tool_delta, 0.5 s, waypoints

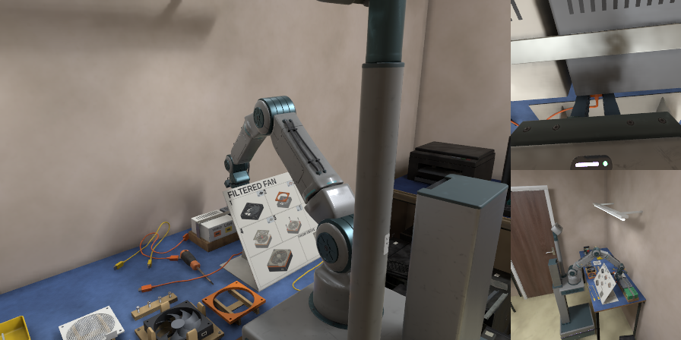R -48 545 1172, 13 98 -15, 76 0 65, 19. Base. Camera 612, -1 28 96, 100 3 0

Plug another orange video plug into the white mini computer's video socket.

R499499499500500500513 B499500500
